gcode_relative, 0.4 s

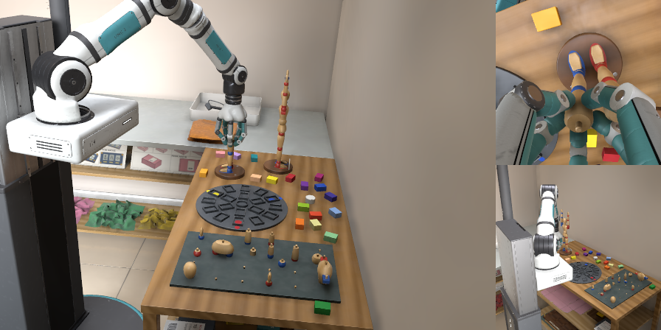R 370 529 138, 0 -1 -100, 88 47 0, 21, tips 0 -19 146, 18 -6 146, 11 15 146, -10 15 146, -17 -5 146. Base. Camera 809 -1038 790, -21 89 -41, 96 26 6

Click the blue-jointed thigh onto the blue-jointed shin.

G91 G1 X-0.1 Y-0.4 Z0.7 A0.0 B0.0 C0.0 S8.4
M100 (thumb) 0.0 -13.1 6.2
M100 (index) 17.8 -6.0 9.8
M100 (middle) 9.9 14.3 9.1
M100 (ring) -11.0 15.3 10.1
M100 (little) -19.3 -5.7 10.4
